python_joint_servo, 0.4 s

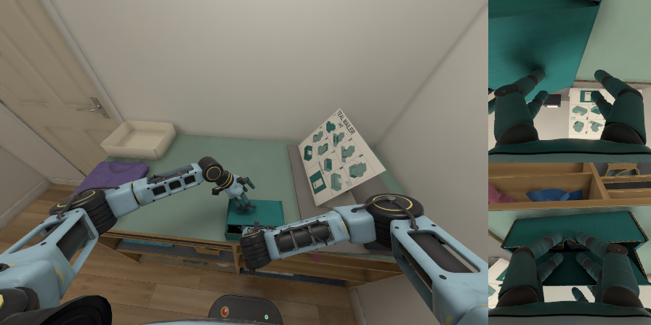R joints 64 18 -110 116 29 -88 22, 352 -12 81, 47 -2 -88, 4 100 -1, 19, tips 19 -18 131, 19 17 131, -19 18 131, -19 -18 131. L joints 52 37 -73 94 79 -54 -126, 478 19 125, 8 -58 -81, 99 13 1, 69, tips 19 43 131, 19 -43 131, -19 -43 131, -19 43 131. Torso joints 844. Base. Camera 133 8 694, 68 6 -73, 9 -100 0
right.servo_j([1.121, 0.316, -1.923, 2.025, 0.499, -1.535, 0.384])
right.gripper.move(0.019)
right.move_thumb(0.019, -0.018, 0.131)
right.move_index(0.019, 0.017, 0.131)
right.move_middle(-0.019, 0.018, 0.131)
right.move_ring(-0.019, -0.018, 0.131)
left.servo_j([0.915, 0.639, -1.281, 1.644, 1.387, -0.943, -2.190])
left.gripper.move(0.069)
left.move_thumb(0.019, 0.043, 0.131)
left.move_index(0.019, -0.043, 0.131)
left.move_middle(-0.019, -0.043, 0.131)
left.move_ring(-0.019, 0.043, 0.131)
torso.move(0.844)
base.move(0.000, 0.000, 0.000)

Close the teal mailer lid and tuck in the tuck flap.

right.servo_j([1.131, 0.361, -1.909, 2.078, 0.535, -1.534, 0.371])
right.move_index(0.019, 0.017, 0.130)
right.move_middle(-0.019, 0.019, 0.130)
left.servo_j([0.899, 0.646, -1.290, 1.659, 1.366, -0.924, -2.183])
left.gripper.move(0.083)
left.move_index(0.019, -0.056, 0.130)
